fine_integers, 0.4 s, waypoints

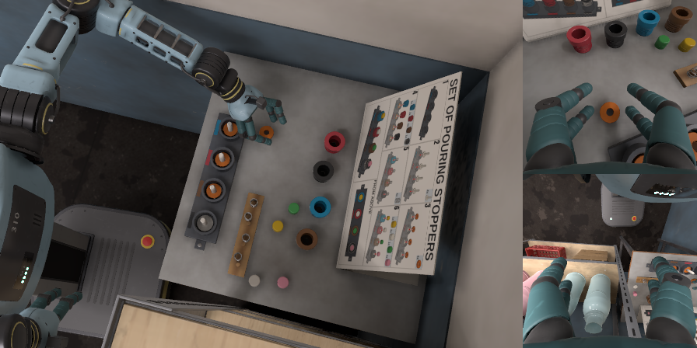R 234 -133 348, 0 0 -100, 0 100 0, 112, tips 19 -66 131, 19 66 131, -19 66 131, -19 -66 131. L 516 383 48, 64 -30 -71, -42 -91 0, 46, tips 19 31 131, 19 -31 131, -19 -31 131, -19 31 131. Base. Camera 573 -37 1295, -5 24 -97, 99 16 -1
23394,-13321,34766,-14,-31405,29,11170,1857,-6589,13114,1857,6577,13118,-1857,6577,13118,-1857,-6574,13120,51629,38257,4769,26960,-5901,11134,4573,1857,3071,13120,1857,-3121,13105,-1857,-3114,13083,-1857,3109,13062,0,0,0

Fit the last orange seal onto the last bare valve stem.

23407,-13344,34761,-15,-31388,32,11170,1857,-6583,13117,1857,6567,13123,-1857,6567,13123,-1857,-6567,13123,51607,38159,2439,26975,-5905,11135,4609,1857,3070,13100,1857,-3149,13108,-1857,-3068,13094,-1857,3076,13075,4,-5,1
